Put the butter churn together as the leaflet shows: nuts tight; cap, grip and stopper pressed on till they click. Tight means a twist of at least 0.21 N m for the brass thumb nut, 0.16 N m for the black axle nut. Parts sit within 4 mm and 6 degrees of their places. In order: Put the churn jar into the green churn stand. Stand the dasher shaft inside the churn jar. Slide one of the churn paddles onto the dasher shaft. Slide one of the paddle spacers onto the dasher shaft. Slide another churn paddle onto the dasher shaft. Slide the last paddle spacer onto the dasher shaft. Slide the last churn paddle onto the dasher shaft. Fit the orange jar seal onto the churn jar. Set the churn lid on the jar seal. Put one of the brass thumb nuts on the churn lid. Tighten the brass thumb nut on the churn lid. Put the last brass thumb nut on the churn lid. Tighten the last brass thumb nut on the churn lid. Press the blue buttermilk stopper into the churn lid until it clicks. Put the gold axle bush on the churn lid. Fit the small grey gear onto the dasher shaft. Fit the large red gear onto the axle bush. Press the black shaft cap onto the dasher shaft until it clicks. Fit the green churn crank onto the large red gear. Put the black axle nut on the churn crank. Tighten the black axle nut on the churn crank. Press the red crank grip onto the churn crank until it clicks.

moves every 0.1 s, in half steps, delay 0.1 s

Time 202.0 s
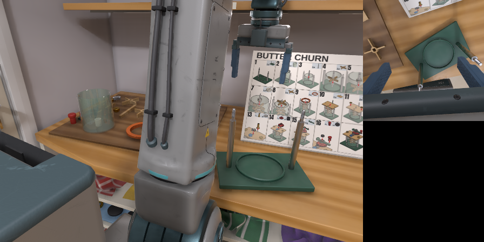C524 R545542403499600500586501449110e503479326

hold
R502500501
R504500501 B499500502
R508500502 B497500505
R509500505500502500500 B495500508
R512500508 B493500510
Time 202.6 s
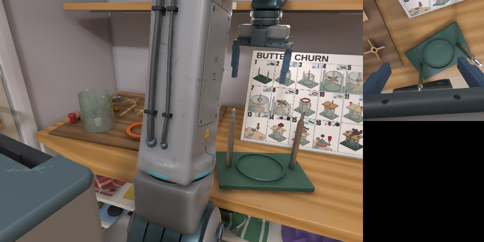C524 R545542404499600500586501450110e503480327

R516500509500502500500 B492500512
R522500509500504500500 B491500514
R527500509500504500500 B490500516
R530500510500504500500 B488500517
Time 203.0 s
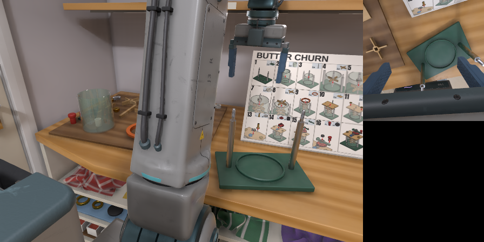C524 R544543405499600500587501451110e502480328

R532498511500506500500 B487500519
R535500509500508500500 B486500521
R541500511500508500500 B485500522
R542500512500508500500 B485500523
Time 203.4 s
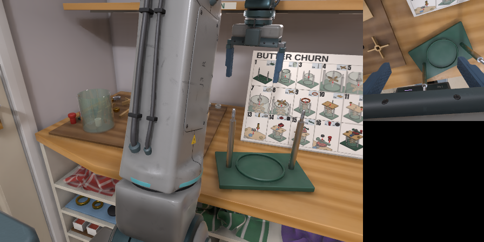C524 R542542406499600500587501452110e500482328

R545500511501508498500 B484500524
R549500512501508498500 B483500525
R551500512500508500500 B483500525
R551500512500510500500 B483500526
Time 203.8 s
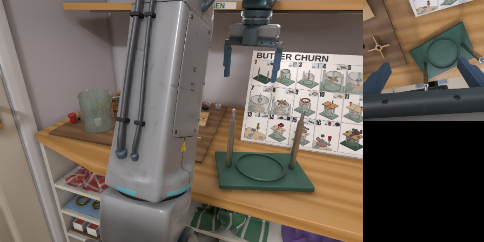C524 R541542406499600500588501453110e498484329

R553502513500510500500 B483499526
R552500509500510500500 B483499526
R552500509500510500500 B483499525
R554500509500510500500 B483500523
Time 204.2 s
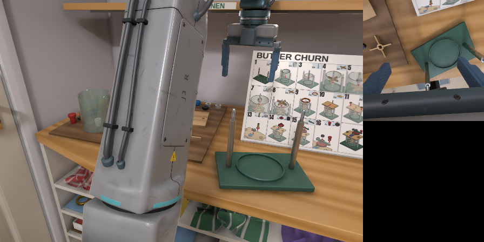C524 R540542407499600500588501453110e497487330

R554500507501510498500 B484500522
R553500505501510498500 B485500522
R548500507500508500500 B486500522
R544500508500508500500 B486500521
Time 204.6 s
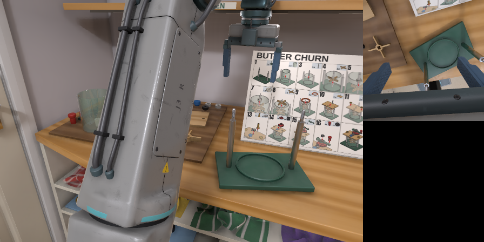C524 R540542406499600500588501453110e497491330

R542500505500508500500 B487500518
R541500503500508500500 B488500517
R540500500500508500500 B490500515
R535500501500506500500 B491500513
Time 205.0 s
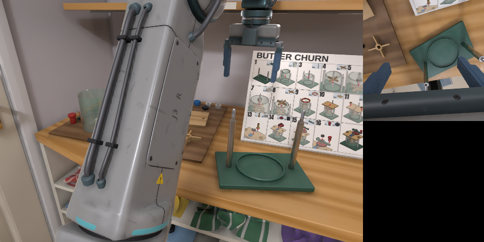C524 R541542405499600500588501452110e497494330

R532500500500506500500 B493500510
R528500499500506500500 B494500508
R524500497 B496500506
R518500497501504498500 B497500504
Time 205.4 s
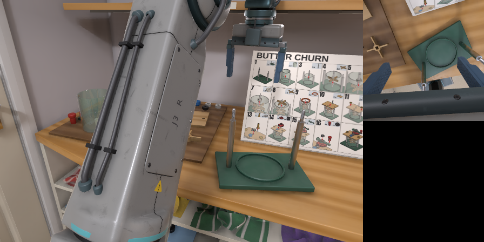C524 R543542404499600500587501451110e498496330

R514500496
R510500495500502500500
R510500495
hold
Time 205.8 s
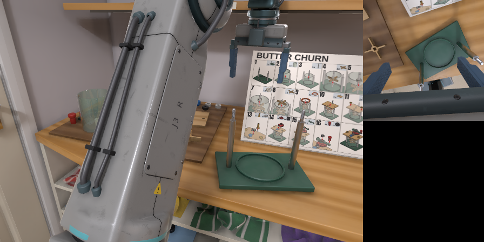C524 R545542403499600500586501450110e499496330

hold
R500500500500502500500
hold
hold
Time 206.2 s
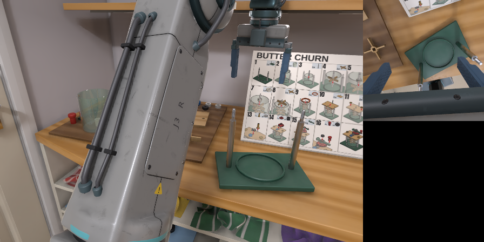C524 R545543403499600500586501449110e499496330

hold
R500504500
R500518500e500518500
R500534500e500536500
R500542500e500546500
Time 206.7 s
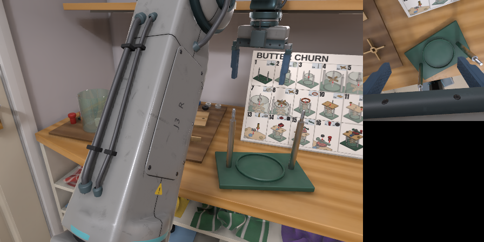C524 R545545403499600500586501449110e499500330

R500536500e500540500
R500524500e500528500
R500510500
hold
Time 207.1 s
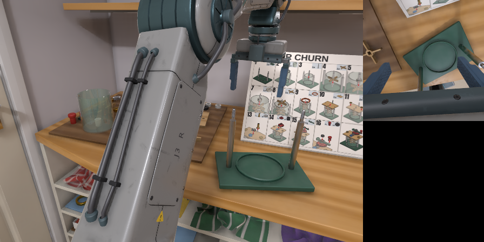C524 R545552403499600500586501449110e499506330

hold
hold
R481496481500496500460
R458492461500492500460
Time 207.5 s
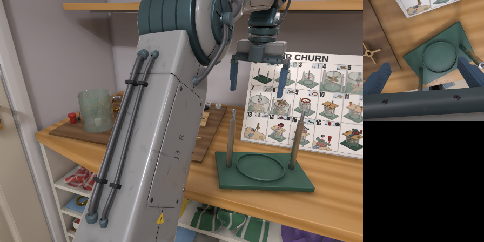C524 R544552402499600500586501449103e498504328

R434484438500486500460
R424484429500484500460
R418486423500482500466
R416490422500482500500
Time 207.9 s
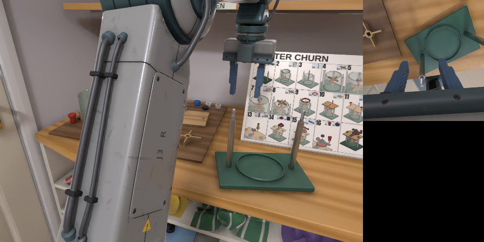C524 R532549391500600500591500457028e488494311

R416498422500484500500
R417506425500484500500
R419510427500484500500
R428512432498484499500
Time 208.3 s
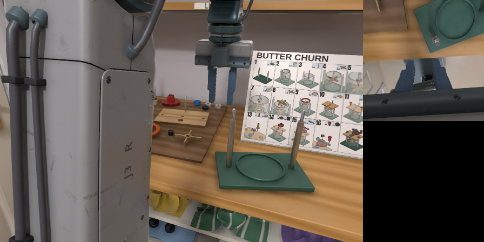C524 R514549375500600501595500469028e481488290

R442510447497488501500
R459508464499492502500
R479504481499496502500
hold
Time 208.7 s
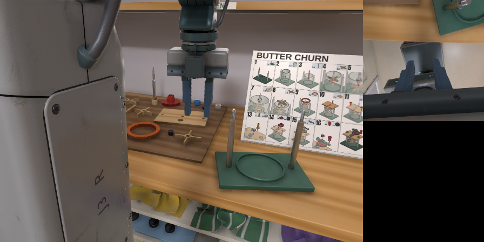C524 R503551364500600501597500476028e479487279

hold
hold
hold
hold
B500500504
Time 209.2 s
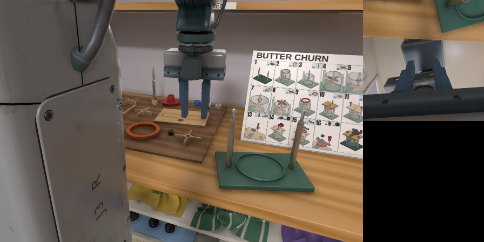C524 R503551364500600500597500477028e479487280

B501500510
B502500518
B502500525
R497500501 B502500532
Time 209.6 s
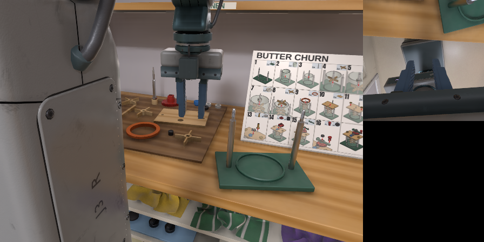C524 R499551366500600500598500481028e478487280

B503500539
B504500546
B505500551
B505500557
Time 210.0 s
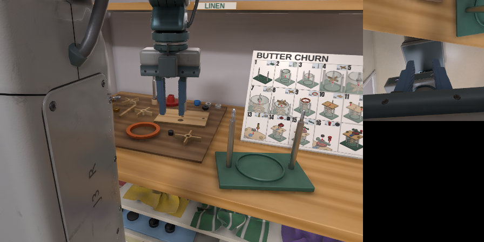C524 R488551369500600500600500491028e476487282

B505500562
B505500568
B506500572
B506501577
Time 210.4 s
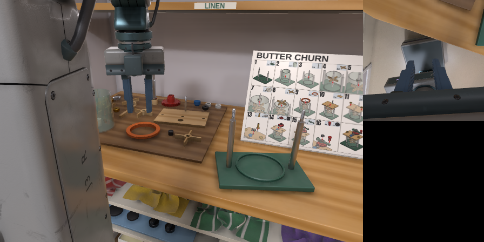C524 R469551372500600500600500509028e473487284

B507501580
R498500499500498500500 B507501584
B507501586
B507501588
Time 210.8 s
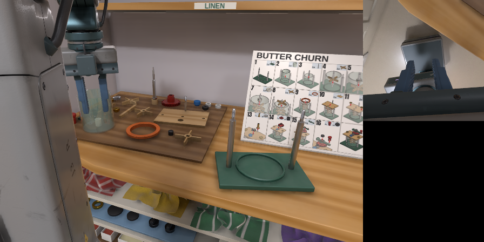C524 R444551370500600500595500532028e468487286

B507501589
B508501590
B508501591
B508501590
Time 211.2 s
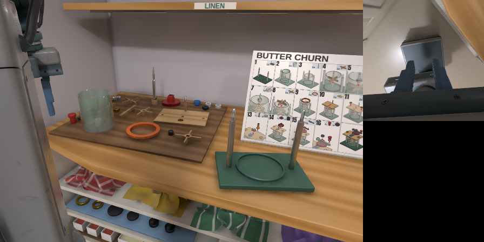C524 R415551361500600500582500558028e462487287

B507501589
B507501587
B507501585
B506501582
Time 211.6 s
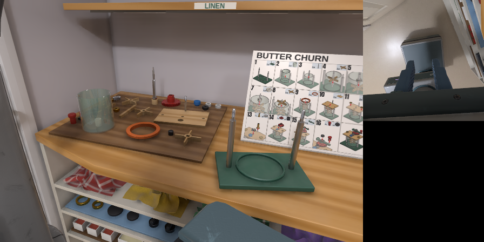C524 R395551348500600500567500574028e457487286

B506501578
B506501574
B506501570
B505501565
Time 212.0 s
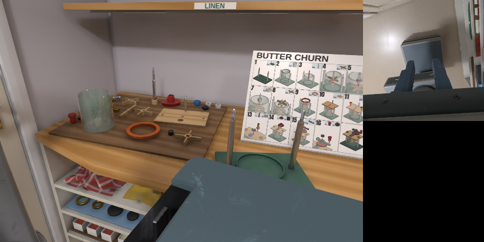C524 R378551331500600500549500587028e453487284

R502500501 B505501560
B504501554
B504501548
B503501542
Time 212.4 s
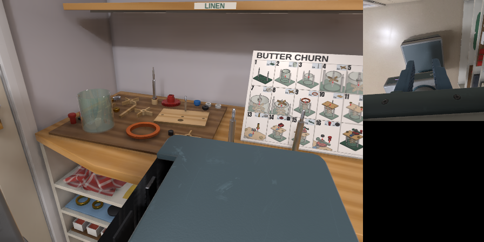C524 R369551316500600500534500594028e450487282

B503501536
B502501528
B502501521
R501500503500502500500 B501501514
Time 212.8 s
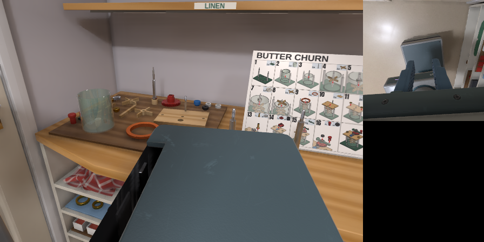C524 R364551306500600500524500597028e448487281

B500501508
B500501500
B502501493
B504501485
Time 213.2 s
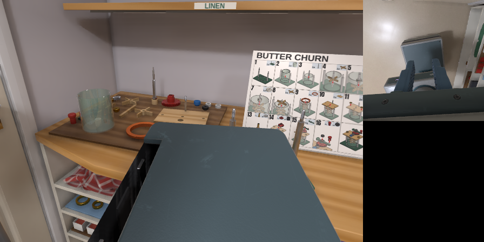C524 R364551305500600500524500597028e448487281

B507500476
R499500502 B509500468
B511500462
R499500502 B513500455
